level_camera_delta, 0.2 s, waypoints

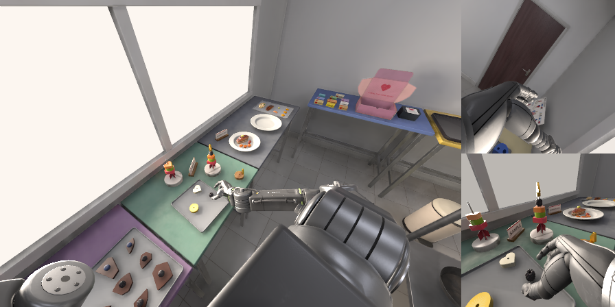R -74 629 412, -70 71 8, 11 0 99, 31, tips 13 9 104, 13 69 105, 5 36 62, -8 33 55, -18 33 50. L -581 153 -198, -98 22 3, 2 -5 100, 81, tips 13 10 103, 18 -89 104, 3 -90 105, -11 -90 102, -24 -88 86. Base. Head -42 43. Camera 691, 0 68 73, 100 0 0

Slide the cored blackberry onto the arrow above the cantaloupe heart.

R487520512500500500492t500505500i500496500m500500499r500500500l499500499 L500500500500500500500 B500500500
